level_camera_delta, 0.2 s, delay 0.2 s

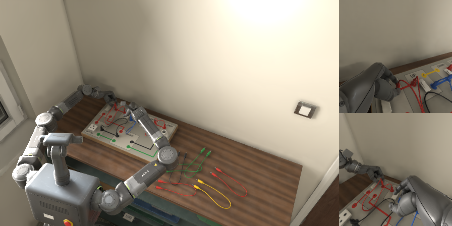R -237 1374 1264, -59 79 19, 25 -5 97, 12, tips 15 28 124, 15 66 126, 7 43 74, -10 41 66, -21 39 60. L -325 1452 1403, 52 79 -33, -50 -4 -87, 2, tips 12 -34 125, 16 -56 126, 7 -46 62, -10 -43 56, -22 -42 51. Base. Camera 2364, 1 74 68, 100 -2 0

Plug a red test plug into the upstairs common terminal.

R500500500500500500499t500500500i500500500m500500500r500500500l500500500 L500506500500500500498t504484495i502514495m500500500r500500500l500500500 B500500500
